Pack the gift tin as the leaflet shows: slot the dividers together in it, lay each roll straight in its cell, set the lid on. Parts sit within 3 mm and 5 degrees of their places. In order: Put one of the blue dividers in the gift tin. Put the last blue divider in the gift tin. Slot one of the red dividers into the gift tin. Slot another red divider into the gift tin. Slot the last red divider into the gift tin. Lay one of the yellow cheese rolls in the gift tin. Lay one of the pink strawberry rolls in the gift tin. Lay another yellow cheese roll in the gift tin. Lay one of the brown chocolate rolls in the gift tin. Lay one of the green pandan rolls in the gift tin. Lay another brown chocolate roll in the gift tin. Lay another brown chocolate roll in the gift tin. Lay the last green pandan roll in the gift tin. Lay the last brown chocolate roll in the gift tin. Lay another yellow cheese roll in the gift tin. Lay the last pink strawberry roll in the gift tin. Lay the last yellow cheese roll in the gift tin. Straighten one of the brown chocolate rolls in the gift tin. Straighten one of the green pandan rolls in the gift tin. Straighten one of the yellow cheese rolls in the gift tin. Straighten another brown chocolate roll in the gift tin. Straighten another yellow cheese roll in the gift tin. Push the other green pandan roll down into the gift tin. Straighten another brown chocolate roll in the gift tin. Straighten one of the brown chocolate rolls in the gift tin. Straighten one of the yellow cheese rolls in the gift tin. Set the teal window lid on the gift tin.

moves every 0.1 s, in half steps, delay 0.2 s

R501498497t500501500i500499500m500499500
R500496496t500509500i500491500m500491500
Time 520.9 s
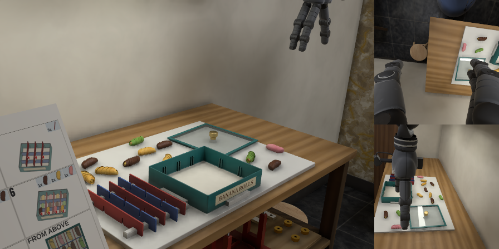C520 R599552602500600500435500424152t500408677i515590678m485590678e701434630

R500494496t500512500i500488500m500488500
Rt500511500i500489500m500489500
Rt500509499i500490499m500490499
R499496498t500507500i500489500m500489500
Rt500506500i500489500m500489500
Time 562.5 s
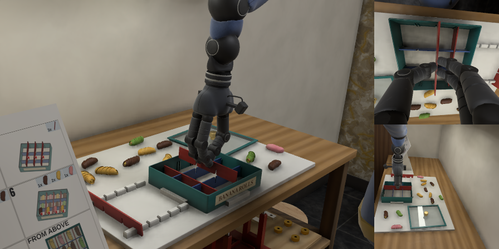C520 R519610506493600494430491429000t500490676i515509678m485510678e600473572

R500506497
R503510497
R503514497
R500510497
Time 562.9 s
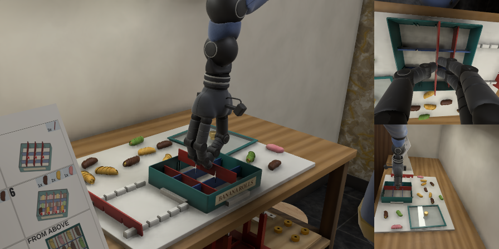C520 R519611506494600494430492429000t500490676i515509678m485510678e598473571

hold
hold
hold
hold
R501504498500498500500
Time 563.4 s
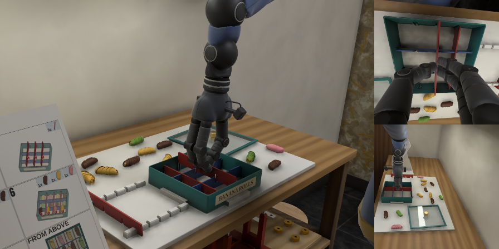C520 R519613506494600494430492429000t500490676i515509678m485510678e598475572

R501512498
R501516498
R501518498
R500516497
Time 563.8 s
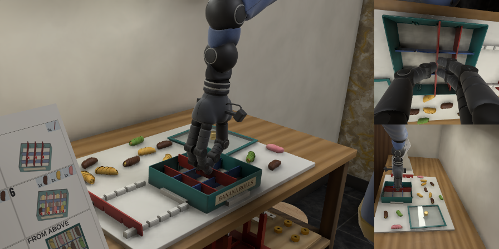C520 R519615506494600494431492428000t500490676i515509678m485510678e598476572

R500516497
hold
hold
hold
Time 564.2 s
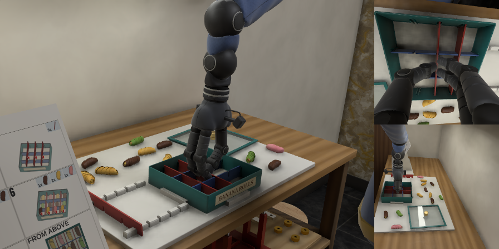C520 R519619506494600494431492428000t500490676i515509678m485510678e597479572

Rt500515493i500487494m500487494
Rt500505498i500495498m500496498
Rt500499500i500501500m500501500
Rt500498500i500502500m500502500
Rt500497500i500503500m500503500
Rt500496500i500504500m500504500
Rt500495500i500505500m500504500
hold
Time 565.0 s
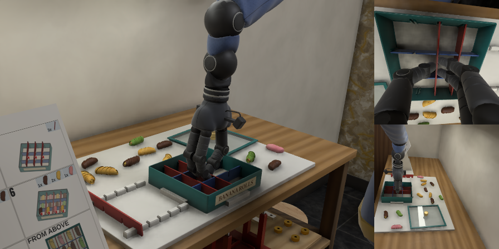C520 R519619506494600494431492428002t500487676i515512678m485512678e597479572

Ri500502500m500502500
hold
hold
hold
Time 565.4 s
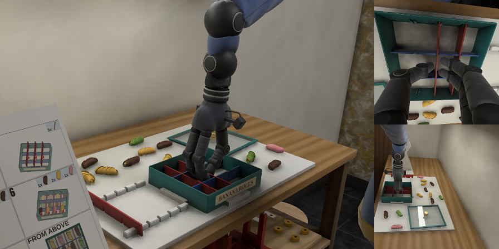C520 R519619506494600494431492428011t500483676i515516678m485516678e597479572

R500486497
R500474497
R501460498
R499452494e510468498
R481456482e485470487
R458470463501500498500e452480476
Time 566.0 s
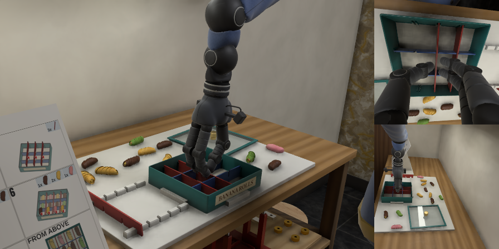C520 R519614506494600494431492428011t500483676i515516678m485516678e598477572

R432484441503500497500e414494460
R413490423504500495500e388502446
R402494414e379504433
R404496412504500498500e384504427
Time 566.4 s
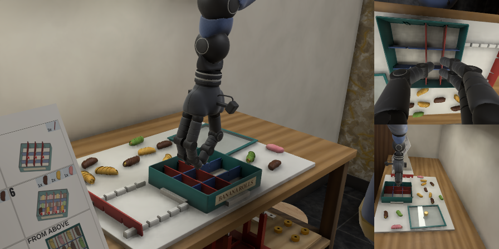C520 R511608499495600495431493428011t500483676i515516678m485516678e588472567

R405498414504500498500e391510425
R404498413504500498500e393512419
R404500415504500498500e397512412
R407500418504500498500e406512412
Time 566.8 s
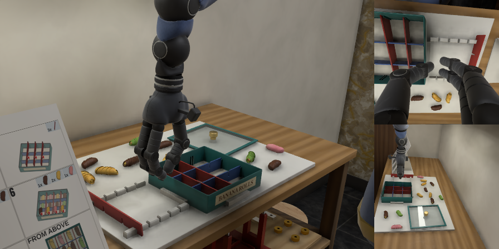C520 R491607481498600497430496428011t500483676i515516678m485516678e563472551

R426508433e430518431
R449514455e453522453
R477510478502500501500
hold
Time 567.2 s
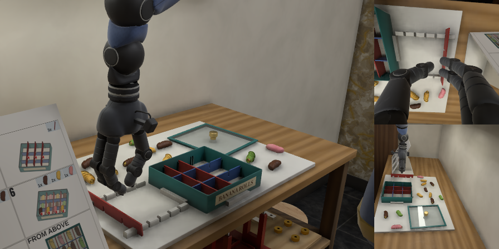C520 R472608465500600500430500428011t500483676i515516678m485516678e544474534

R501498498
hold
R500502497
R498514496
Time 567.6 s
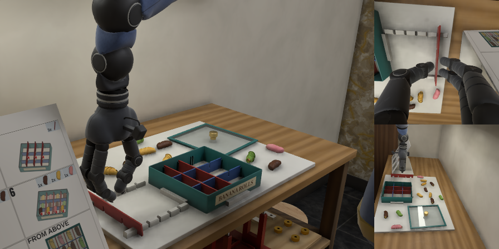C520 R469610463500600500430500428011t500483676i515516678m485516678e540476530

R498526493
R499530494
R500526497
R500520497
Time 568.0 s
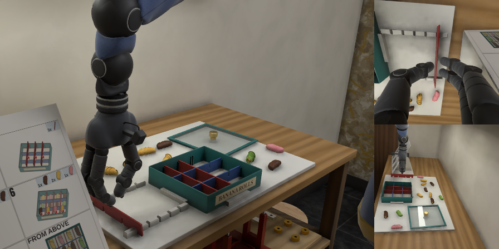C520 R469613462500600500430500428011t500483676i515516678m485516678e540478530

R500514497t500503500i500496500m500496500
R501510498t500504500i500495500m500495500
R503506500i500495500
R503504500t500504501i500495500m500495500
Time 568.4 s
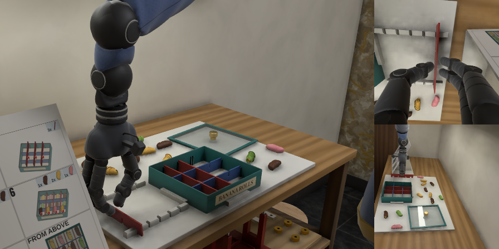C520 R469618462500600500430500428011t500483676i515516678m485516678e539482530

R503504500t500504501i500495500m500495500
Rt500504500i500495500m500495500
R501502498t500504498i500497499m500497499
Rt500512493i500491495m500492495
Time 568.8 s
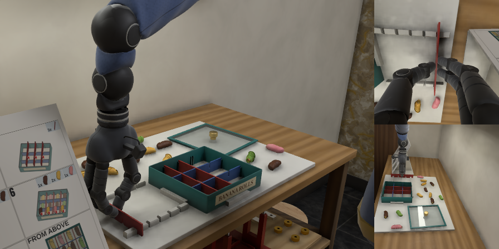C520 R469619462500600500430500428001t500487677i515510678m485510678e539483530

Rt500519489i500485492m500486492
Rt500521489i500484492m500485493
hold
R501492498
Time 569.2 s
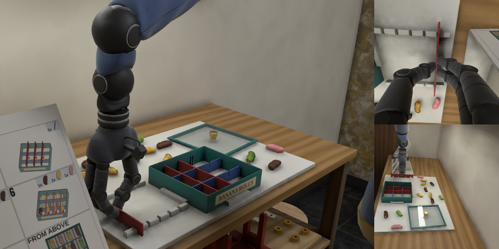C520 R469620462500600500430500428000t500489676i515509678m485509677e539483530

R501470498m500485493e504480501
R503444500e510460503
R517422514500504500500e529448521
R537418531499508502500e551448542
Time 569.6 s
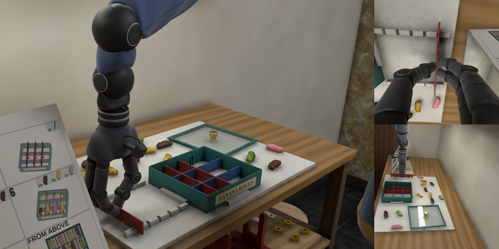C520 R470618462500600500430500428000t500489676i515509678m485509677e539481530

R563442555499510502500e572464567
R587476574497512500500e587486583
R596494582497512500500e598498589
R597498583497512500500e603502585
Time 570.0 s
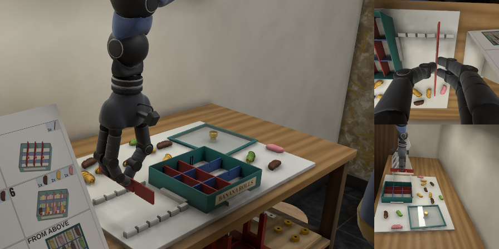C520 R477603469498600500427498431000t500489676i515509678m485509677e549471538

R596498582499512502500e607504581
R597498583499514502500e612502575
R596500582498514499500e614504569
R596498582498512499500e619502563
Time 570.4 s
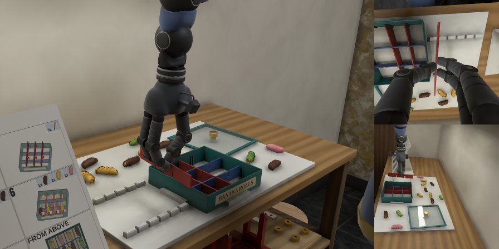C520 R497603487496600498422496438000t500489676i515509678m485509677e571470557

R594500581499512502500e625506557
R588504576499512502500e624506551
R571514559498510499500
R546520538
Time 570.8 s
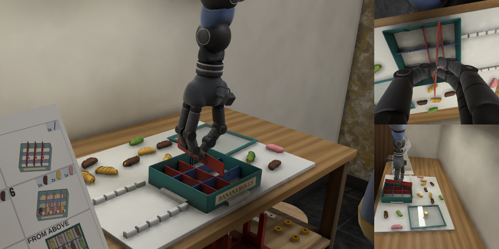C520 R517603505495600497416494446000t500489676i515509678m485509677e597470570

R522516518501502498500
R507506504
hold
hold
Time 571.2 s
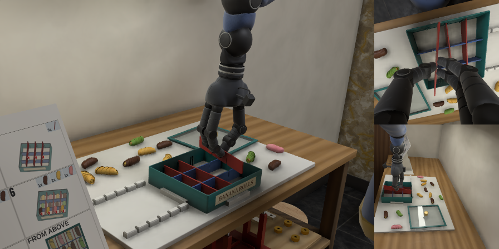C520 R528607515494600496414493450000t500489676i515509678m485509677e611473575

R501502498500502503500
R500506500
R500510500
R497510497502498501500
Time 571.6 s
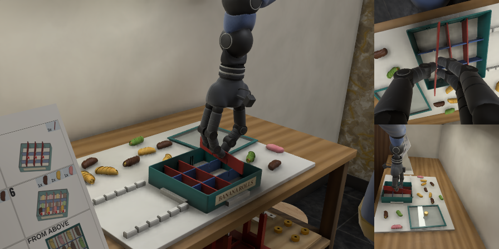C520 R528607515494600497413493450000t500489676i515509678m485509677e611473576

R498506496502484501500
R500502497500470500500
R501500498500464500500e504496501
R500500497500464500500
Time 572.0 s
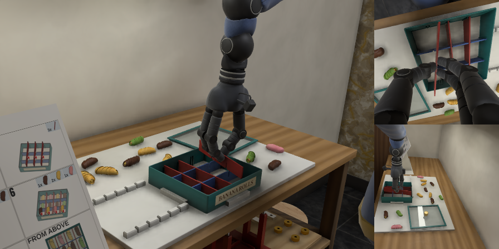C520 R528609515493600497416492447000t500489676i515509678m485509677e611475576

R500498497500476500500
hold
hold
R500496497
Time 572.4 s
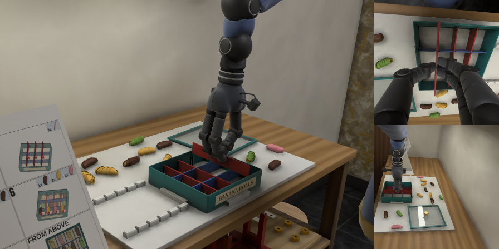C520 R528610515494600495430492429000t500489676i515509678m485509677e611474576

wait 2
R500498497
R500500497499500502500
R501502496
R501506496
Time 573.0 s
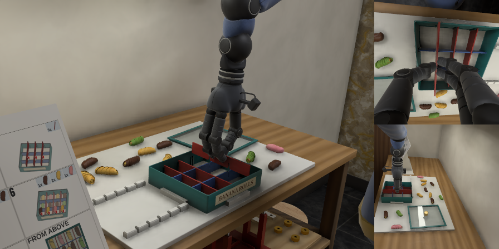C520 R528610515494600495430492429000t500489676i515509678m485509677e611474576

R500512497
R500514497
R500508497
hold
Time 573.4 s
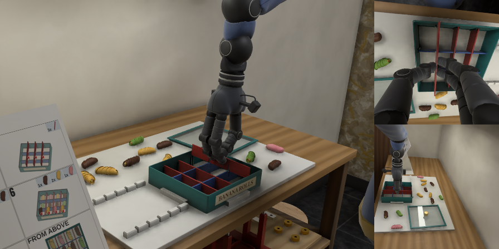C520 R528612515494600494430491429000t500489676i515509678m485509677e611476576

hold
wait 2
R500506497
R500514497501500498500
R501518498
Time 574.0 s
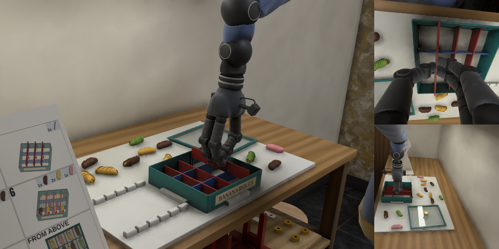C520 R528613515493600494430491429000t500489676i515509678m485509677e611477576

R500516497
R500516497502500501500e499510502
R500516497
hold
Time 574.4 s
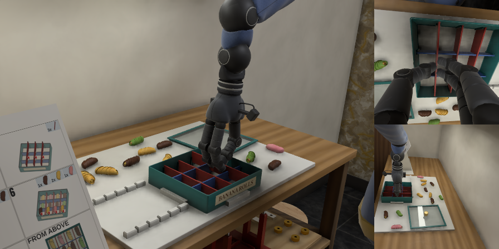C520 R528617515494600495430492429000t500489676i515509678m485509677e609479576

hold
R501500498
hold
Rt500515493i500488494m500488495
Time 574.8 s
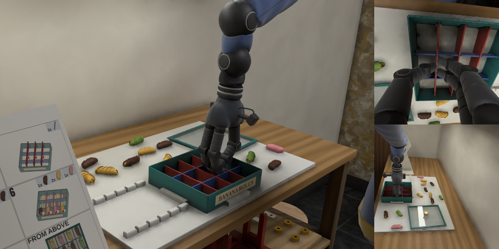C520 R528619515494600495430492429000t500489676i515509677m485509677e609480576

Rt500505498i500496499m500496499
Rt500499500i500501500m500501500
Rt500498500i500502500m500502500
Rt500497500i500503500m500503500
Rt500496500i500504500m500504500
R500498497
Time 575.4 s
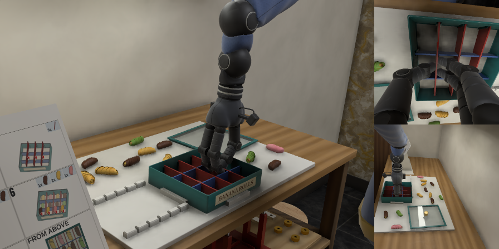C520 R528619515494600495430492429001t500488676i515510678m485511678e609480576

Ri500504500m500503500
Rt500499500m500502500
Rt500499500m500502500
hold
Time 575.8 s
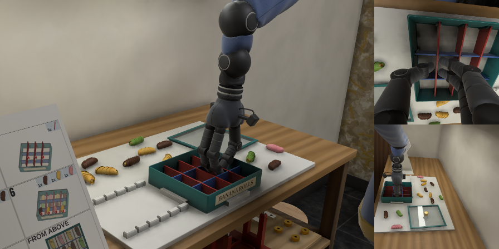C520 R528619515494600495430492429008t500484676i515514678m485514678e609480576

hold
R500486497
R500472497t500499500
R500458497
R495452496500496500500
